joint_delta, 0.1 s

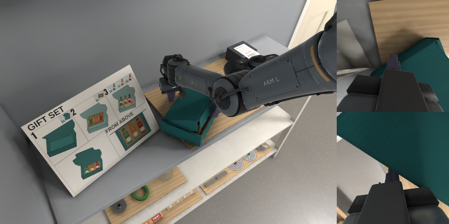R joints -17 4 -26 99 -2 -69 -17, 316 -59 91, 17 17 -97, 70 -71 0, 0. L joints 29 -12 -33 42 -16 -61 4, 517 -62 87, 13 -13 -98, -72 -70 0, 0. Torso joints 725. Base. Camera 163 609 841, 32 -59 -74, -88 -47 -1

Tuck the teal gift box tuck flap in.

R499500502500500505500504 L425542514676460407522501 B500500500
